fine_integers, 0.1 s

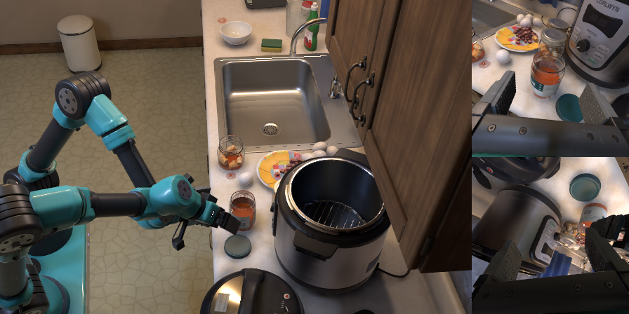R 573 -176 221, 62 4 -79, -58 69 -42, 94. L 572 -42 144, 93 25 -27, 26 -97 1, 94. Camera 450 -1009 1291, 14 70 -70, 98 -20 0
57308,-17635,22053,-9926,22948,-2940,9355,57162,-4199,14381,-23664,-3155,-18004,9400

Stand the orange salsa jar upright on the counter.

done
